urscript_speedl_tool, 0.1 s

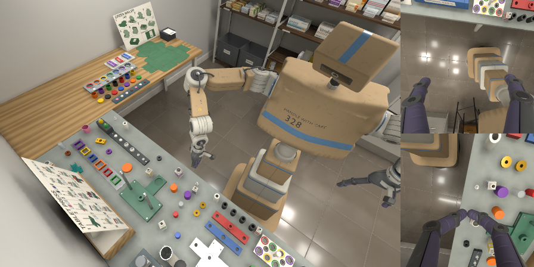R 21 909 494, 0 100 1, -49 0 -87, 0, tips 0 -8 145, 0 8 146. L 612 686 261, 0 100 0, -87 0 49, 126, tips 0 75 146, 0 -74 147. Base. Camera 1081, 3 80 60, 100 -4 0

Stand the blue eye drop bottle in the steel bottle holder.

speedl(in_tool([0.023, 0.093, 0.099, 0.03, 0.00, -1.62]), a=5) # right
rq_move(176) # right
set_thumb([0.000, -0.038, 0.008]) # right
set_index([0.000, 0.037, 0.005]) # right
speedl(in_tool([0.003, -0.003, 0.001, 0.00, 0.00, 0.00]), a=5) # left
rq_move(0) # left
set_thumb([0.000, 0.000, 0.000]) # left
set_index([0.000, 0.000, 0.000]) # left
set_base([0.000, 0.000, 0.00])
